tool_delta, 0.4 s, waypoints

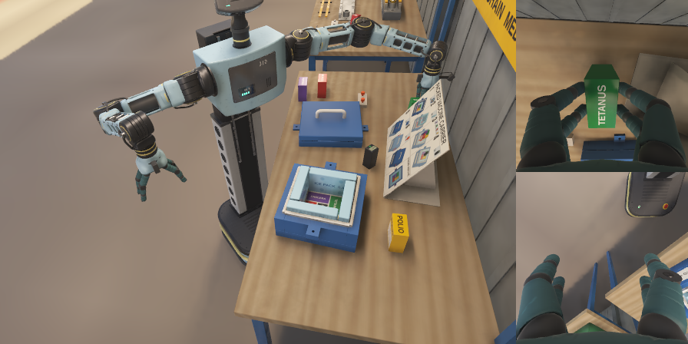R -370 728 716, 0 100 0, 85 0 53, 112, tips 19 -66 131, 19 66 131, -19 66 131, -19 -66 131. L 639 876 1264, 0 100 0, -19 0 -98, 38, tips 19 27 131, 19 -28 131, -19 -27 131, -19 27 131. Base. Camera 991, -7 70 71, 100 10 0

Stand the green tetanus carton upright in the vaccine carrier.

R500500500500500500500 L489493400500500486485t500492499i500514497m500514496r500486497 B500500500
